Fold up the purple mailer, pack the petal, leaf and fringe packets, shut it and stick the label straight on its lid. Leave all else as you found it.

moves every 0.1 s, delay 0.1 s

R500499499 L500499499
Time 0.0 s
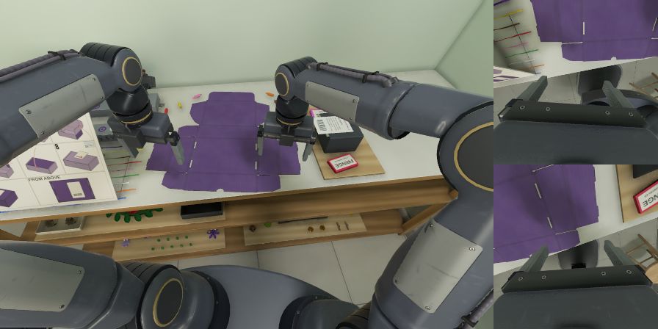C553 R520622352500600500599500483110e557540287 L441609339500600500599500483110e421536265

R501497499 L500496499
R501490499e500491500 L501490499e500491500
R500481499e500482500 L501482499e500482500
R500476499e500478500 L501476499e500478500
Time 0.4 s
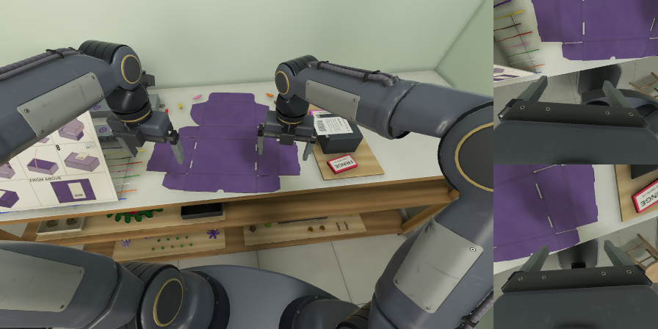C553 R520621352500600500599500483110e557541286 L441609339500600500599500483110e421537265

R501477499e500480500 L500476499e500480500
R501478499e500480500 L500478499e500480500
R500484499e500480502 L501484499e500479501
R500493499e500488502 L501493499e500487502
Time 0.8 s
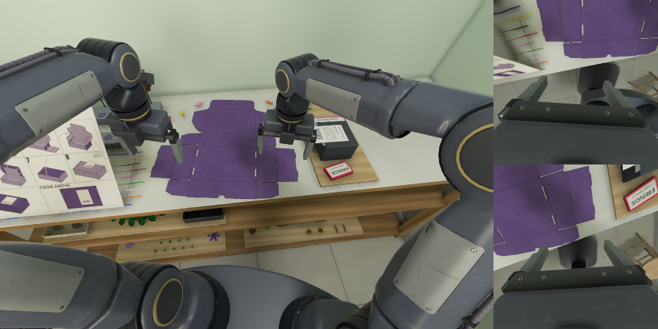C553 R520620352500600500599500483110e557541286 L441608339500600500599500483110e421537264

hold
hold
hold
hold
B500499501
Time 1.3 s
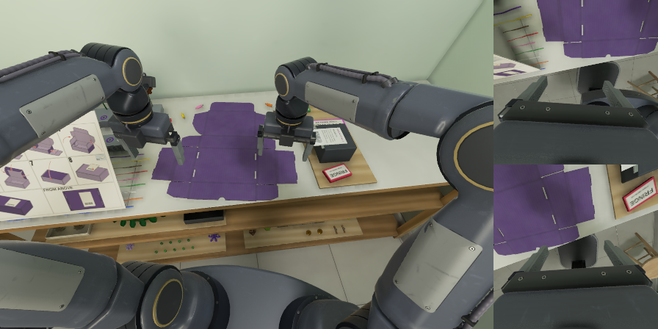C553 R520622352500600500599500483110e557540287 L441609339500600500599500483110e421536265

B503493505
R501499499 B509482514
B516470523
B521459532
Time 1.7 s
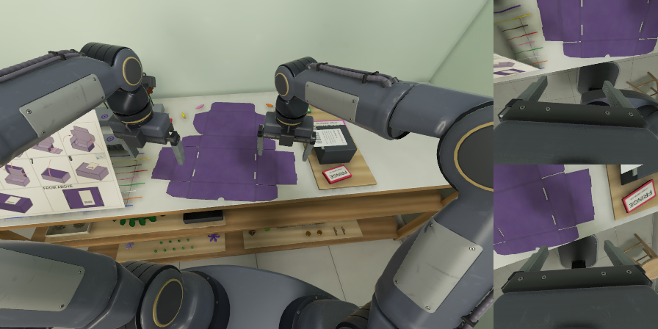C553 R520622352500600500599500483110e558540287 L442609339500600500599500483110e422536265

B525452537
B527449540
B528448542
B527449541
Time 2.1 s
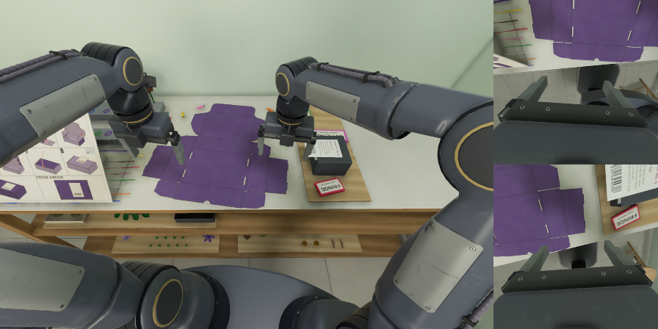C553 R520622352500600500599500483110e557540287 L442609339500600500599500483110e421536265

B524455536
B519463530
B513474521
B507486511
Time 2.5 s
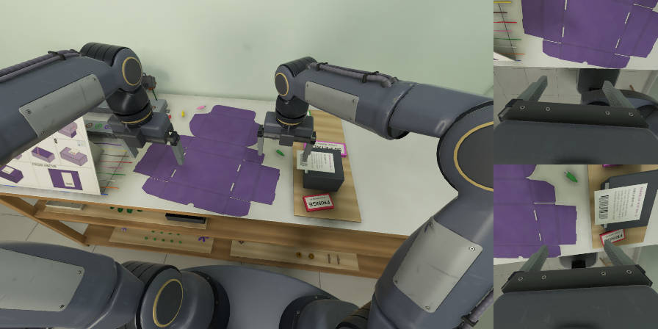C553 R520622352500600500599500483110e556540286 L441609339500600500599500483110e420536265

hold
hold
hold
hold
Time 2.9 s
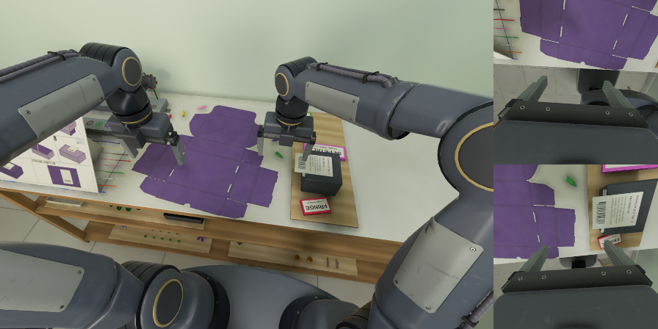C553 R520622352500600500599500483110e557540287 L441609339500600500599500483110e421536265

hold
R488499491500501501490 L488504506500502499489
R475498482501503503473 L474508513500503497471
R465498475501504504500 L464512519499504496500
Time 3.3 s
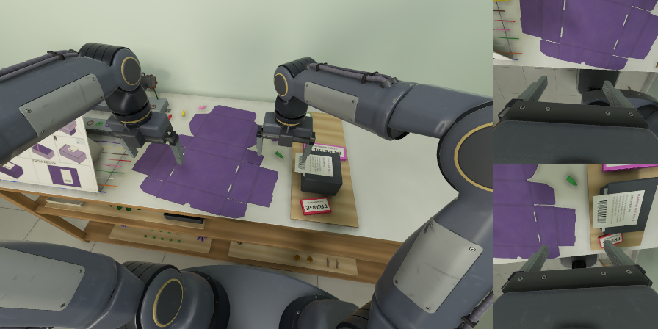C553 R518622350499600500598501482110e556540286 L439610340501600500598499482110e421536266

R458498471501505504460 L459515522499505496464
R457501471501505504466 L460518522499505496500
R459504471501505504472 L462522521500505496487
R467514476501504504500 L471528516500504498500
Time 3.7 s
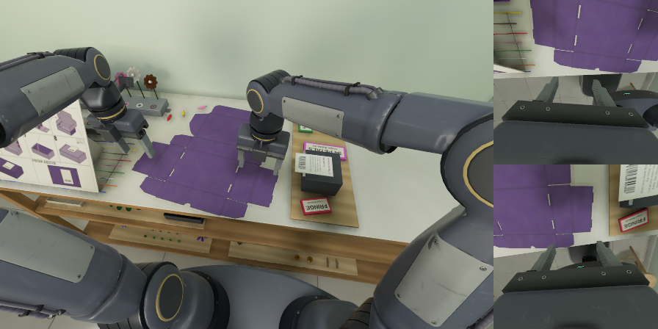C553 R501622339494600502597506476073e553537282 L423617349507600497597492475066e422536276

R476525483500503503500 L481534510500502499500
R488529490 L492533504
R497525496 L499527500
R501516499 L501516498
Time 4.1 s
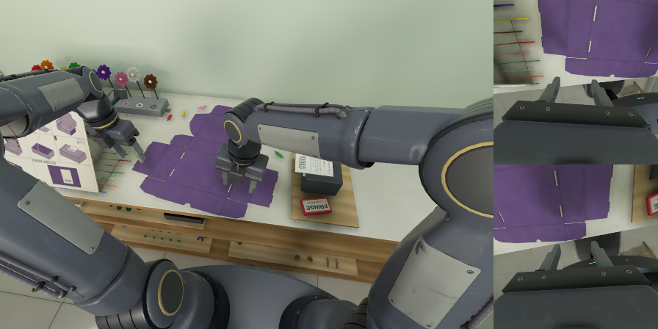C553 R490631331490599503595510471059e548538282 L413631355510599496595489472060e421539287

R502507500 L501507499
hold
hold
hold
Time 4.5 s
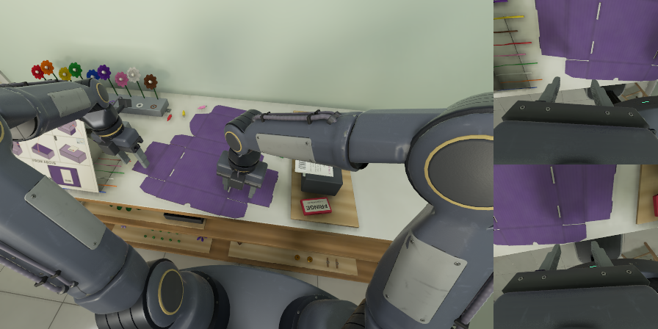C553 R490636331490599503595510471059e547538284 L413636355510599497595490472060e421539289

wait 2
R501498498 L501498498
hold
L501498498
hold
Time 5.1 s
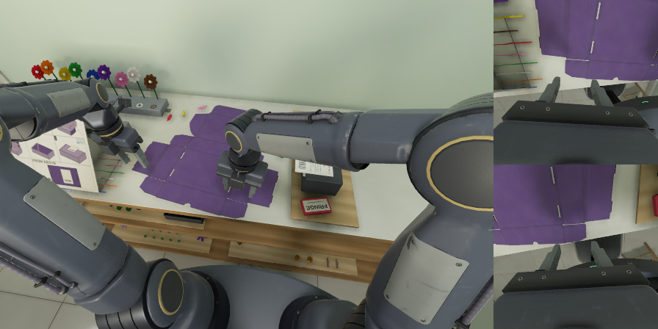C553 R490635331490599503595510471059e547538284 L413635354510599497595490472060e421539289

hold
R500513499501500500500 L501512499
R500528499 L500527499
R500537499 L500537499
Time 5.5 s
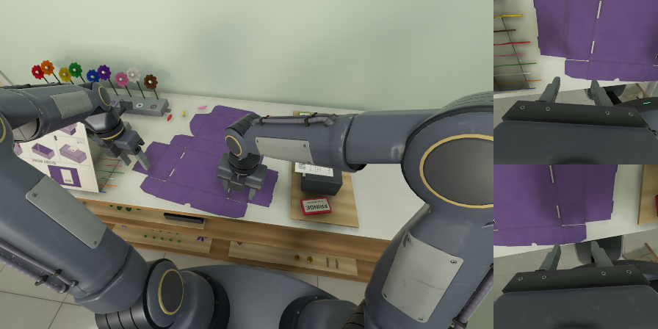C553 R490639331490599503595510471059e546539285 L413639354510599497595490472060e421540290

R501542499 L501542499
R501538499 L501538499
R501532499 L500532498
R500523499 L500523498
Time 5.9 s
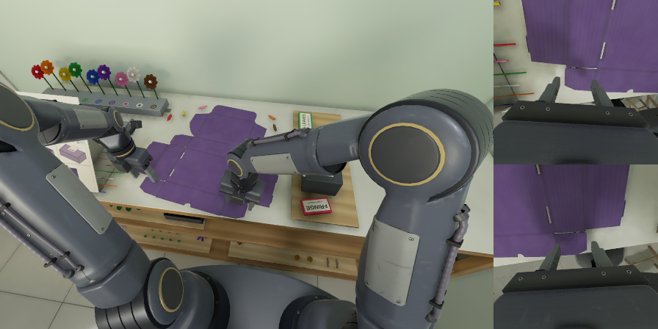C553 R490657331490599503595510471059e540543292 L413657354510599497595489472060e419544299

R501515499 L501514499
R501507499 L501506500
hold
hold
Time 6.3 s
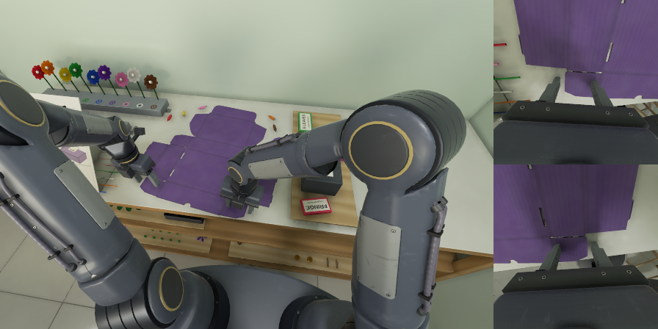C553 R490662332490599503595510471059e537546296 L413662354509600497595490472060e419546303

R499502500 L504501498
R496500500500499501500 L506500497
R494500501 L508499496
R493500502 L509499496
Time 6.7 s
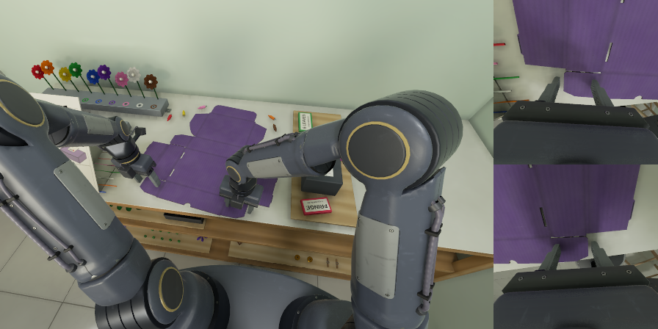C553 R489661332491600502595509472060e536546296 L414661354509600497596491472061e419546303

R493500502 L507499497
R496499500
R496494500 L504494498
R496488500 L505488498
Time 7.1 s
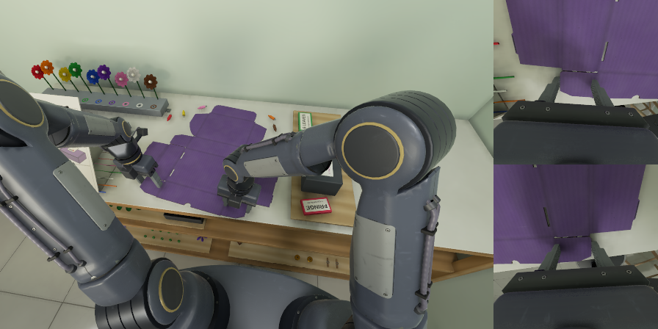C553 R488661332491600502596509472061e535547296 L415661353509600497596491472062e419545302

R494483501 L507483498
R492480502 L509481497
R490481502 L511482496
R489483502 L512484496
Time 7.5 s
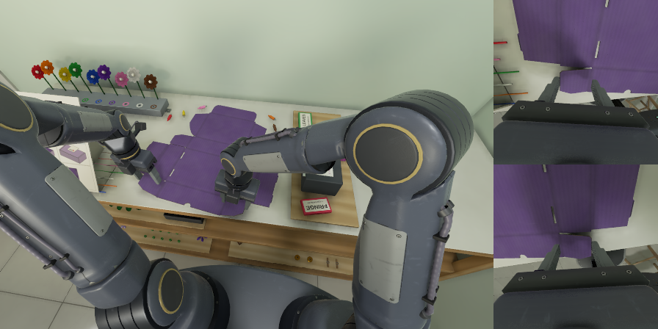C553 R487655332491600502596509472061e537545294 L417654353508600497596491472062e420543298

R489487502 L512489496
R492492501502500503500 L508493497500500497500
R503498498503500507500 L498499500498500492500
R513504495504500512500 L487505503496500488500
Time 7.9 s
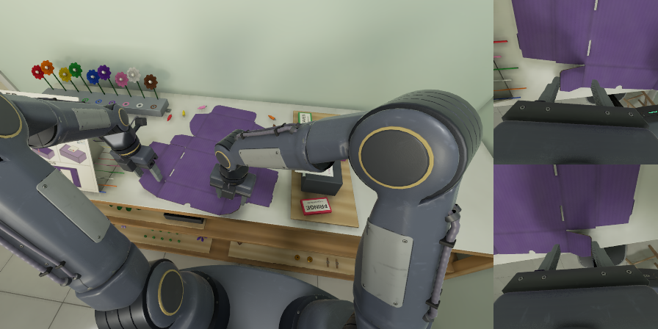C553 R484650333490599504595511472061e537543292 L419650352511599497595489472061e421541294

R515515495504500515500 L486515504496500485500
R510522496504500515500 L492521502496500485500
R505517498503500511500 L496517500497500490500
R501505499502500505500 L500505499499500496500
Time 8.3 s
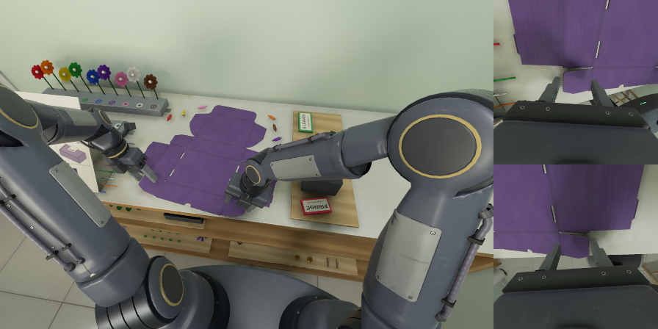C553 R489657331470595509591531473059e548543293 L414657354531595491591468474060e415548303

hold
hold
hold
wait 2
R496501501 L506500498
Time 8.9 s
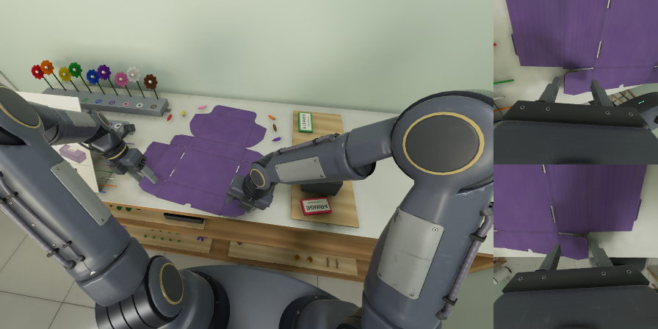C553 R489658331467594510590534473059e550544294 L414658354533594490590466474060e414549305

R492502502 L510501497
R493501502 L509500497
R496498500500500501500 L506498497500500499500
R496493500501500502500 L506494497
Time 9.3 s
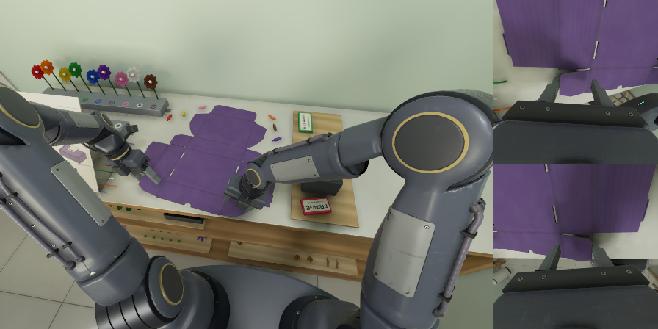C553 R487659332468594510590533473061e548545296 L416658353532594491590467474061e415549304

R496489501 L506490498499501498500
R494487501501499502500 L507487497
R492486502501500503500 L509487497500500498500
R489484503501500503500 L513485495499500497500
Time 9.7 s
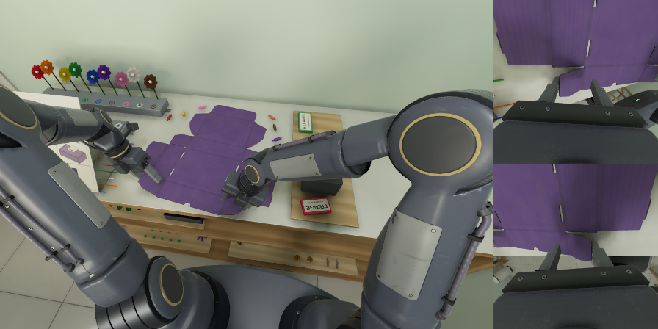C553 R485655333466593510590536474060e549544294 L419655352534593490590464473060e415547302

R486484503501500503494 L515483495499500496493
R484485504501500504500 L517484494499500496500
R483487504502500505486 L518487494499500496485
R483492505502500506500 L519491494498500495500
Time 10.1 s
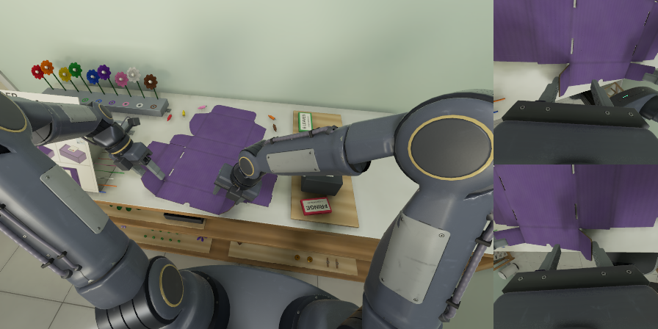C553 R479648335462592512588540474060e549543293 L425648351539592489588460474060e417545298

R483497504502500506488 L518496494498500494480
R483501505502500506500 L518501494498500494500
R482504504502500506500 L518505493498500494500
R483508504502500506500 L518508493498500494500
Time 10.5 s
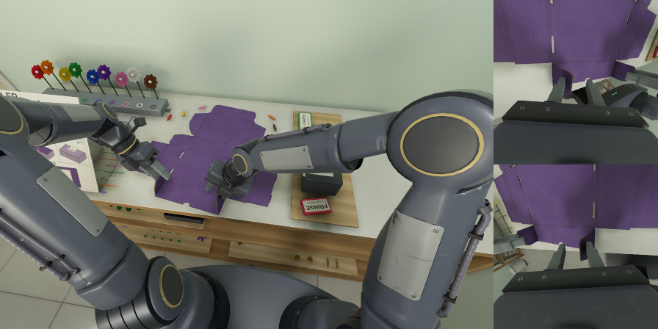C553 R471647337454588514584548475040e548545295 L432646349546588486584452475040e417544298

R485511504502500506500 L517510494499500494500
R487513503502500506500 L515513495499500495500
R490514502501500504500 L512514496499500496500
R493514501 L508513497
